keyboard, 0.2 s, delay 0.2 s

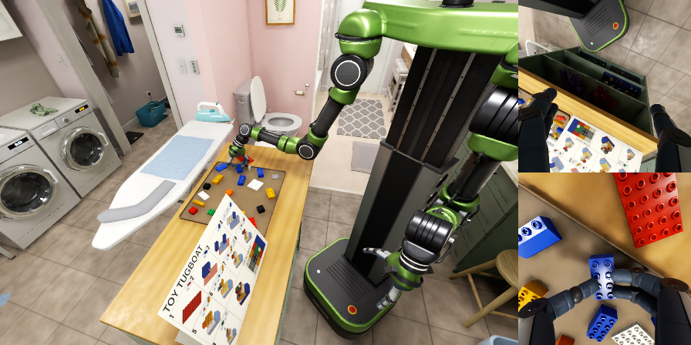R -169 849 1054, -3 100 -1, 94 3 35, 14, tips 0 -16 130, 12 16 131, -12 16 131. L 299 698 325, -24 92 31, -6 31 -95, 126, tips 0 75 145, 12 -74 147, -12 -74 147. Base. Camera 880, -4 65 76, 100 6 0

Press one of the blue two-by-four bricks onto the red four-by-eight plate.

R> r1 s1 x14 thumb 0 1 0
